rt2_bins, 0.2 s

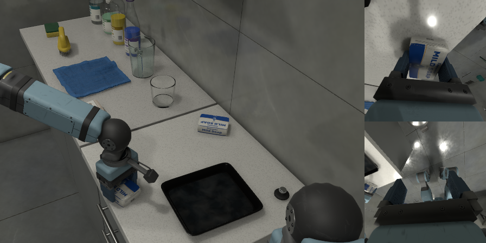R 581 67 260, 0 0 -100, 0 -100 0, 94. L 393 548 22, -1 0 -100, -83 -56 1, 63. Camera 360 -151 770, 21 76 -61, 97 -25 2

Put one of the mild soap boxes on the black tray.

0 128 128 128 128 128 128 0 128 128 128 128 128 128 95
